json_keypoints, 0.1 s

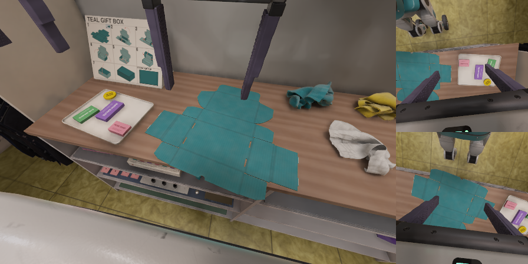R 369 47 311, 0 0 -100, 0 100 0, 128. L 379 396 357, 0 0 -100, 0 100 0, 128. Base. Head 11 52. Camera 144 15 462, 61 12 -78, 20 -98 0
{"right": {"points": [369.5, 46.5, 431.5, 369.4, -27.3, 311.3, 369.5, 120.7, 311.7]}, "left": {"points": [379.1, 395.8, 476.6, 379.1, 469.8, 356.6, 379.2, 321.8, 356.6]}, "base": [0.0, 0.0, 0.000], "head": [0.201, 0.902]}

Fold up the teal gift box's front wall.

{"right": {"points": [376.2, 36.3, 423.4, 372.9, -34.5, 301.5, 380.8, 113.2, 305.3]}, "left": {"points": [379.6, 393.3, 475.1, 379.6, 467.3, 355.1, 379.7, 319.3, 355.1]}, "base": [0.1, 0.0, 0.000], "head": [0.203, 0.899]}
